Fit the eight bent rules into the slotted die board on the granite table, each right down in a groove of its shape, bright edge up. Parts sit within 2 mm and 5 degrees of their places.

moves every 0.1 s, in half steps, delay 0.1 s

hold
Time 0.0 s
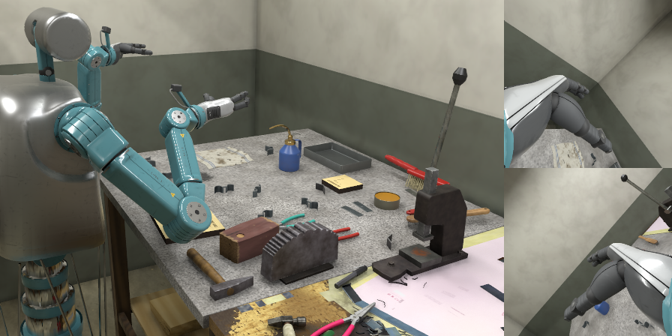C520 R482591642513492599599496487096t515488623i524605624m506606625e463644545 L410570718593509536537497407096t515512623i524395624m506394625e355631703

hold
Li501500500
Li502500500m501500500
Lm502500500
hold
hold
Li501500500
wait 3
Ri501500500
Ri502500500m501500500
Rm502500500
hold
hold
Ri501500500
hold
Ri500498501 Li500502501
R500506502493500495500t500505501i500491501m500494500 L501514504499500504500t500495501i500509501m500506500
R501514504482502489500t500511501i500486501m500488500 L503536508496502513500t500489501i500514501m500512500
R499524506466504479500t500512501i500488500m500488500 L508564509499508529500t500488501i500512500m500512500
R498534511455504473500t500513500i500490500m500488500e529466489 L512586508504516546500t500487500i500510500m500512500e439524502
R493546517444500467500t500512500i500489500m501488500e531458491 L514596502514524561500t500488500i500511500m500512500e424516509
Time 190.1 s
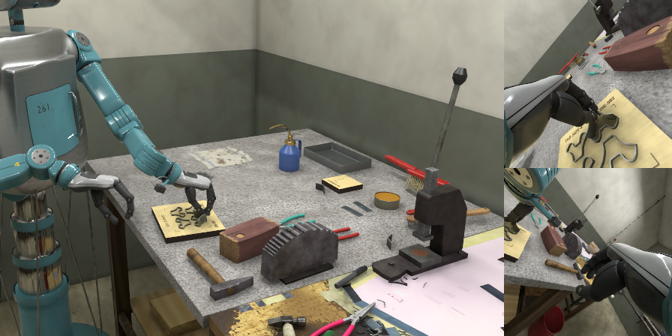C520 R423643547545588486588454491024t515527624i524567625m507566625e314618523 L468666605522597510408524470000t514461625i524449625m506450626e402618659

L496500501e512494508
L497500505e510498511
L498500502500504502500e508500511
L500502502500506502500e508498511
L504502499500498500500e508490497
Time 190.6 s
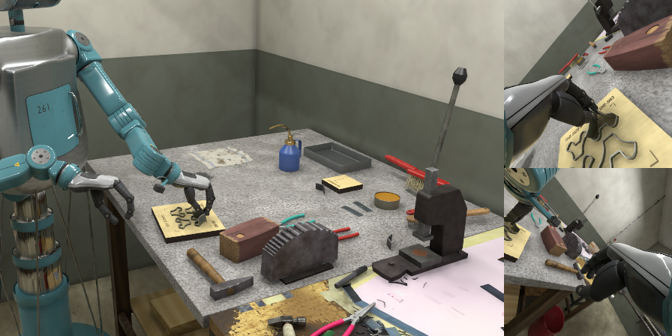C520 R423643547545588486588454491024t515527624i524567625m507566625e314618523 L468666605521597510407523472000t515461625i524449625m506449626e404617661

L504502497500492500500e506484485
L503500495498496502500e507488491
L502500498499502504500e509494505
L500502502497506507500e511498514
L499502504497506509500
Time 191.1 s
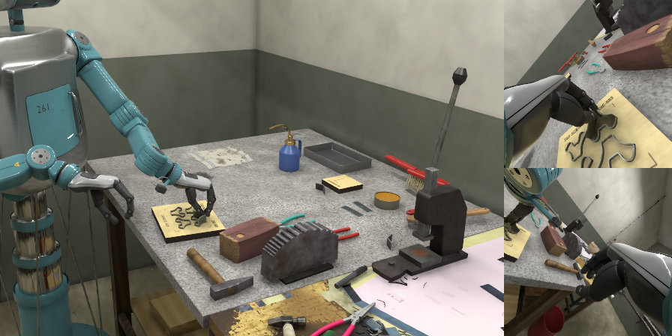C520 R423643547545588486588454491024t515527624i524567625m507566625e314618523 L468666605519598510407521470000t514461624i524449625m506449626e406614660

L501504504495498509500e512492508
L505504503496492511500
L506504501496496511500
L506502499496502511500e512486502
L504504501496504511500
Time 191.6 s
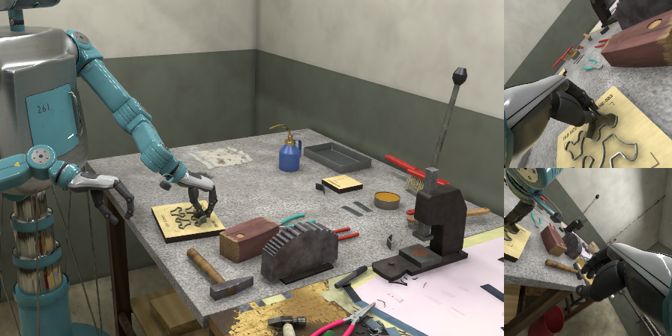C520 R423643547545588486588454491024t515527624i524567625m507566625e314618523 L469668605510599506406512469000t514461624i524449625m506449626e409612661

L504502501495502509500
Le509494503
L500500500500500502500
hold
hold
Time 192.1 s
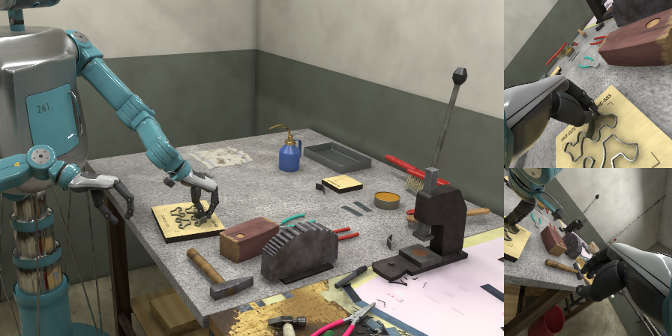C520 R423643547545588486588454491024t515527624i524567625m507566625e314618523 L469668606505600504405506470000t514461624i524449625m506449626e411610662

hold
L500504500
L500510500
L500510500e506494499
L500508500t501493498i499503499m500504498e508492501
Lt500498499i500501499m500501499
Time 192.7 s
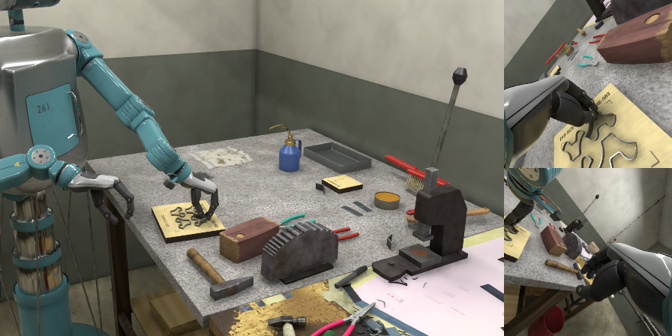C520 R423643547545588486588454491024t515527624i524567625m507566625e314618523 L469670606505600504405506470000t514461625i524449625m506449626e411610661

L500502500t500501500i500499500m500499500
Lt500501500i500499500m500499500
Lt500502500i500498500m500498500
Lt500503500i500497500m500498500
Lt500505500i500495500m500494500
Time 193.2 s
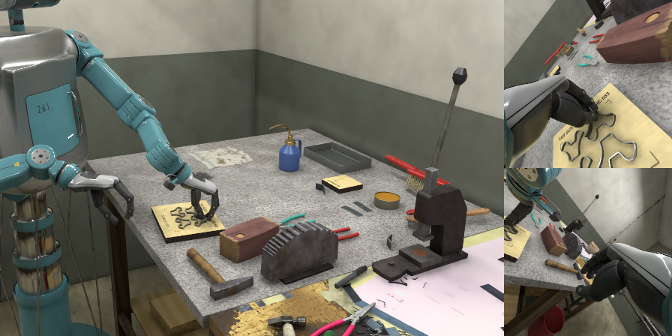C520 R423643547545588486588454491024t515527624i524567625m507566625e314618523 L469670606505600504405506470000t514462624i524447625m506447626e411609661

Lt500505500
Lt501505500
Lm500499499
L500498500t501505500i500497500m500497499
L500480502t501511500i500492500m500492500e512492510
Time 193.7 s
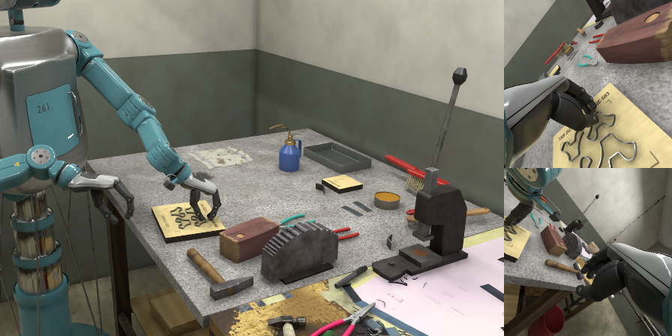C520 R423643547545588486588454491024t515527624i524567625m507566625e314618523 L469670606505600504405506470010t515468624i524442625m506442625e411609661

L499458504498502498500t500508500e525486526
L490440516495510493500t500502500m500495500e531494564
L481432532490520487500t500498500e530506596
L468444550487530480500t500497500e515524627
L460458563483536472500
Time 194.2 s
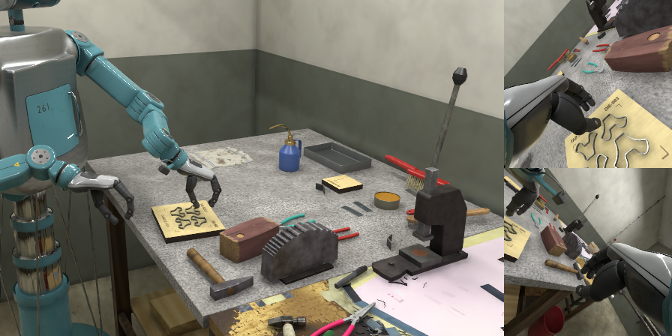C520 R423643547545588487588454491024t515527624i524567625m507566625e314618523 L467657610512599498403512479025t515474624i524434625m506434625e418610680

L458472566483538468500
L459482559485536470500
L465492546490530475500
L475496535493522481500
L487498520496512488500
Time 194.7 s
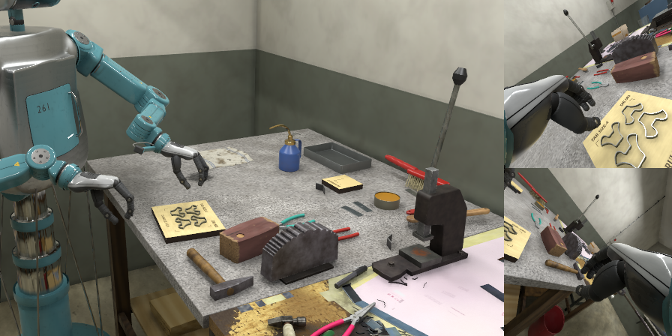C520 R423643547545588487588454491024t515527624i524567625m507566625e314618523 L458651624533592479406535505024t515473624i524434625m506434625e414613710

hold
hold
hold
L500500500
hold
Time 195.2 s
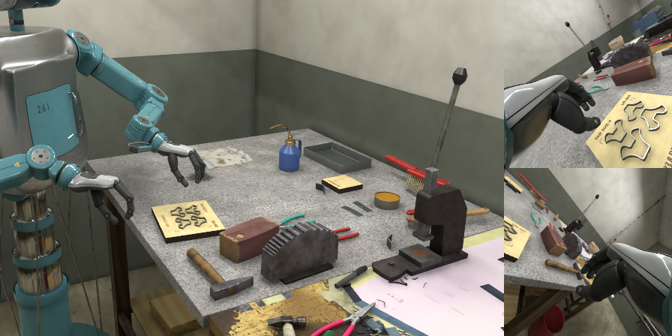C520 R423643547545588486588454491024t515527624i524567625m507566625e314618523 L457651625535591477408538508024t515473624i524434625m506434625e413613712

hold
hold
hold
hold
hold
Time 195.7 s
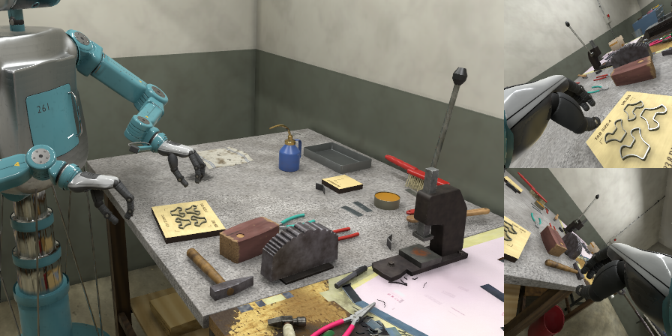C520 R423643547545588486588454491024t515527624i524567625m507566625e314618523 L457651625535591477408538508024t515473624i524434625m506434625e413613712

hold
hold
hold
hold
hold
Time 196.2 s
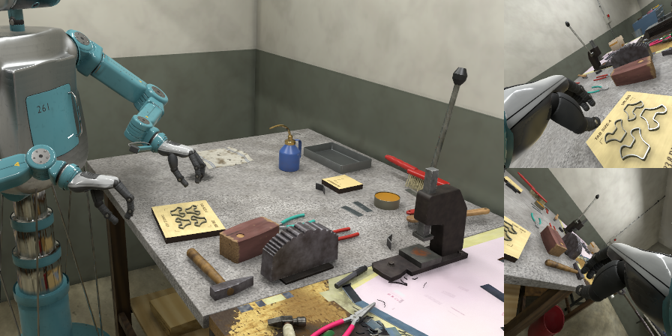C520 R423643547545588486588454491024t515527624i524567625m507566625e314618523 L457651625535591477408538508024t515473624i524434625m506434625e413613712

done
